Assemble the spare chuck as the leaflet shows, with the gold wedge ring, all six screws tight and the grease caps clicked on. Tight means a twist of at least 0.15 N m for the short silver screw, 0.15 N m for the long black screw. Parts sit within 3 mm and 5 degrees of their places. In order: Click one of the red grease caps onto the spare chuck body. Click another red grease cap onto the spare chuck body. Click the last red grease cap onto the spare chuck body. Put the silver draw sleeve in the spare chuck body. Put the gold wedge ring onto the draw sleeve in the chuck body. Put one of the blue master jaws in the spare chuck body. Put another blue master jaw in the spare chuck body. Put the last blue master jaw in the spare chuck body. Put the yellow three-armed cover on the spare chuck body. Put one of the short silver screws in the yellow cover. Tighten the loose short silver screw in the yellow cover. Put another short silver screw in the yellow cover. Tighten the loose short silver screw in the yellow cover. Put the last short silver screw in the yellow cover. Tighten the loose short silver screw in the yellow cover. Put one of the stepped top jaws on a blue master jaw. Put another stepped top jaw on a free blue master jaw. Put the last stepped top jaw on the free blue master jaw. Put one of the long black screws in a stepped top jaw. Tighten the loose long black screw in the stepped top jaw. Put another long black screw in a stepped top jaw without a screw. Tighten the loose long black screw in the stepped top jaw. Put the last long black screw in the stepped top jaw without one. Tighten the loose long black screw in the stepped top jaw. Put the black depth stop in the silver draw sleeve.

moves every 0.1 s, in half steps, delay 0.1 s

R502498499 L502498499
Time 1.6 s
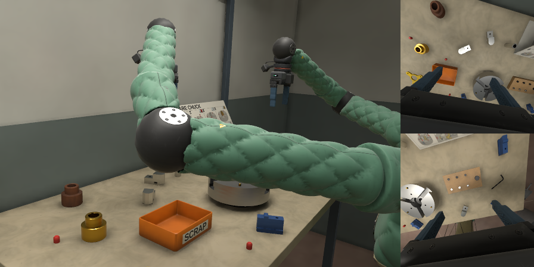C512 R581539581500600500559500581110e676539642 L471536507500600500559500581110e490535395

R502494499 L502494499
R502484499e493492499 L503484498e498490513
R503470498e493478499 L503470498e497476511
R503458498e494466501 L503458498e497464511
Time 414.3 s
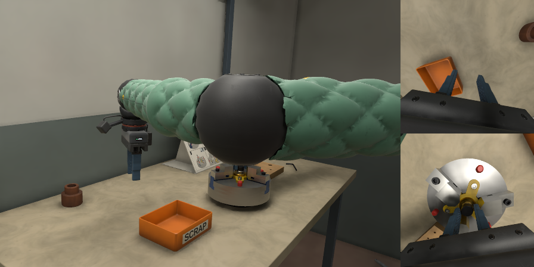C512 R539587518500600500409500460038e638546596 L459579466499600500459500591046e518516353

hold
hold
hold
hold
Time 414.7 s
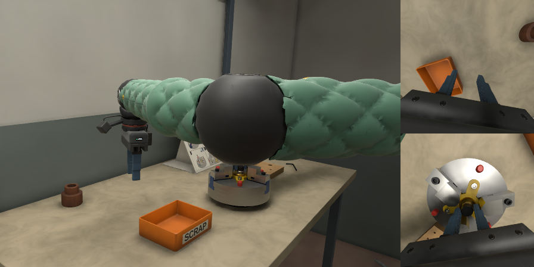C512 R539587518500600500409500460030e638546596 L459579466499600500459500591046e518516353

R503482498
R504464500500500500505
R506442503
R513426506500500500523
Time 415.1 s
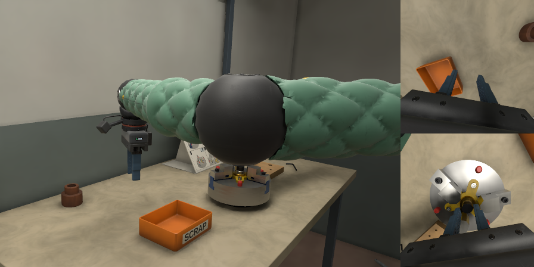C512 R539582518500600500409500460030e637544596 L459579466499600500459500591046e518516353

R525408511
R535396517500500500513e510444517
R538402518e516416523
R532420516500500500504e517404522
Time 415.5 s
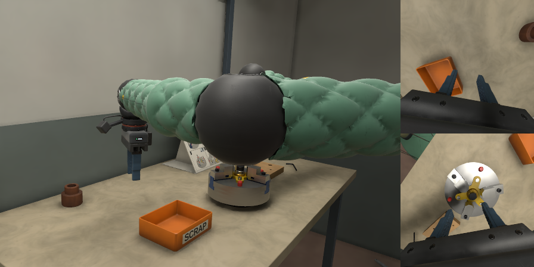C512 R544563521500600500409500459066e639534599 L459579466499600500459500591046e518516353

R525452511e511440512
R515480505
R506494503
hold
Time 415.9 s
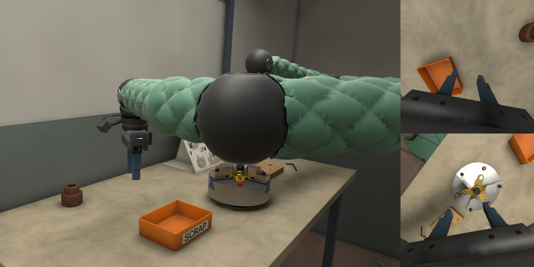C512 R548554523500600500409500459070e643520603 L459579466499600500459500591046e518516353

hold
hold
hold
R504496500
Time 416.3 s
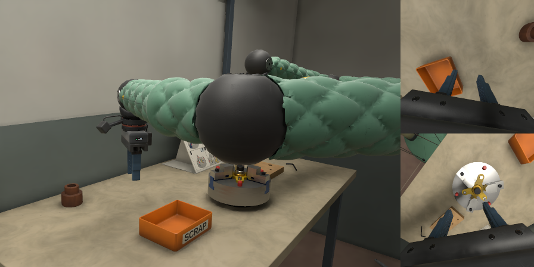C512 R548555523500600500409500459070e643520603 L459579466499600500459500591046e518516353

R504496500
hold
hold
hold
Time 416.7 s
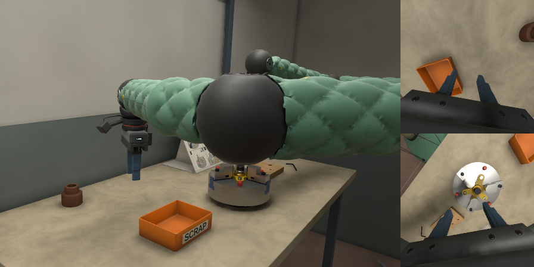C512 R548554523500600500409500459070e643520603 L459579466499600500459500591046e518516353

hold
hold
hold
hold
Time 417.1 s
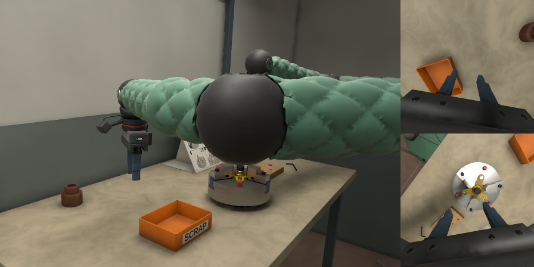C512 R548554523500600500409500459070e643520603 L459579466499600500459500591046e518516353

done
